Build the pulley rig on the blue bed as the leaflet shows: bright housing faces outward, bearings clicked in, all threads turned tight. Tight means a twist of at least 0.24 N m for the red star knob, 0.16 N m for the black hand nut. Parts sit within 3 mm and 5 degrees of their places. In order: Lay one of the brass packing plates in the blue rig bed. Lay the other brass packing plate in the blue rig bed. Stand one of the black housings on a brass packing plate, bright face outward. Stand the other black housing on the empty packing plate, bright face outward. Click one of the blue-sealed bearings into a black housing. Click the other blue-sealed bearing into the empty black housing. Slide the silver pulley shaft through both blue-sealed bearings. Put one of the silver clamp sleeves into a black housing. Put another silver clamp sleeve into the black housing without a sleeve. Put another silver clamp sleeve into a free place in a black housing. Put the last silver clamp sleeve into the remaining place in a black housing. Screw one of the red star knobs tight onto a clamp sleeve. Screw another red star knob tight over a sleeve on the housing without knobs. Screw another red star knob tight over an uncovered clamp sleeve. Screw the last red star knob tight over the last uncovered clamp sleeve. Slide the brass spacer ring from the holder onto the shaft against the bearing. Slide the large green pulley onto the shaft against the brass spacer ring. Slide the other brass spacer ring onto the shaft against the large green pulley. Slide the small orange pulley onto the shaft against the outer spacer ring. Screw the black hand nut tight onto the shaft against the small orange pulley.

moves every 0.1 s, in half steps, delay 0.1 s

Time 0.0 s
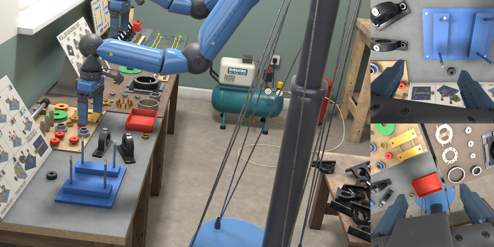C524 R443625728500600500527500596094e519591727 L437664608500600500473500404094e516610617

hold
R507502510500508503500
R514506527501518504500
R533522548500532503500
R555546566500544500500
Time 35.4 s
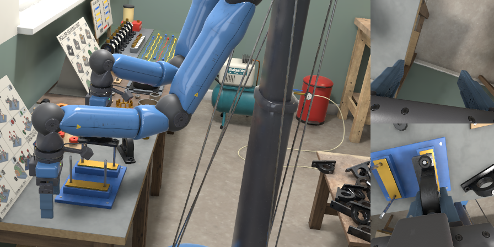C524 R445673602500600500508500600027e506631652 L430679508500600500509500400094e501626544

R502526499
R501546502
R501560502
R501560502
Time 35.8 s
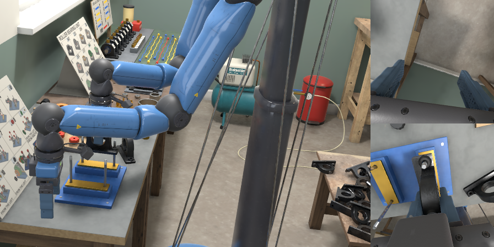C524 R445682601500600500508500600027e507631652 L430679508500600500509500400094e501626544

R503550500
R502530499500500500500
R502516499500500500514
hold
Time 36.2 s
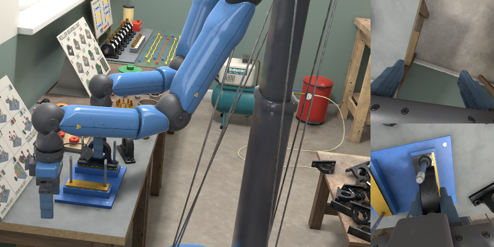C524 R445693601500600500508500600027e507631653 L430679508500600500509500400094e501626544

R501498502
hold
hold
hold
hold
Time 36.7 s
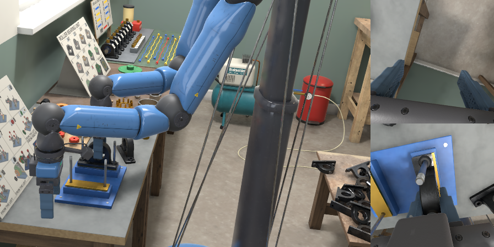C524 R445693601500600500508500600027e507631653 L430679508500600500509500400094e501626544

hold
hold
hold
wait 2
R500484500
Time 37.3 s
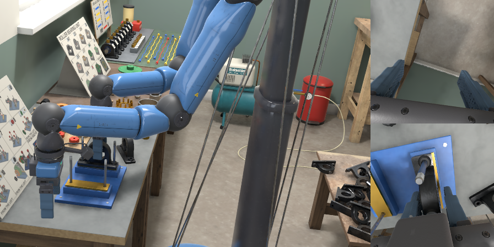C524 R445693601500600500508500600041e507631653 L430679508500600500509500400094e501626544

R501464502
R501438502500504500500
R505420506500514500500
R519422536500542500500
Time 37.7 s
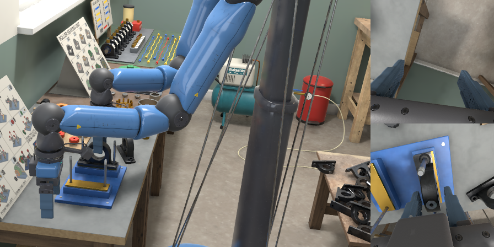C524 R446685602500600500510500600041e507631653 L430679508500600500509500400094e501626544

R539440573502570499512
R553482600502582499500
R560522612500584500500
R560544612500582500500
